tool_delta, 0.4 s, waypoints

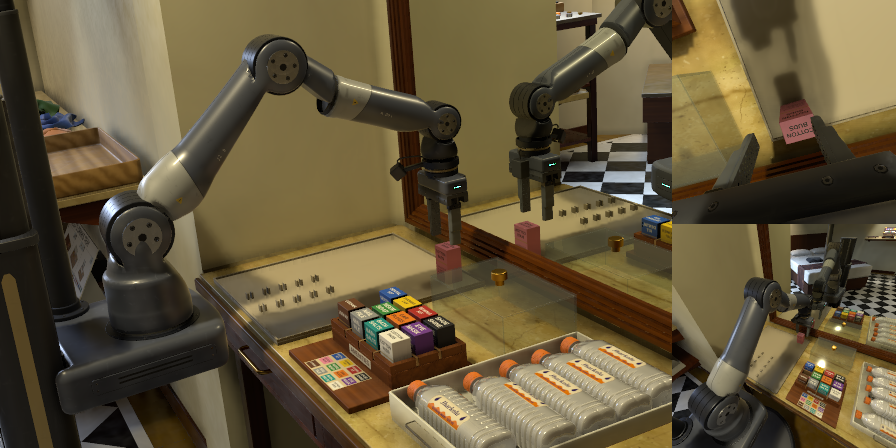R 153 586 1684, 0 100 0, -41 0 91, 62. Base. Camera 700, -3 31 95, 99 10 0

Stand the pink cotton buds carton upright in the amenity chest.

R486519504501500500500
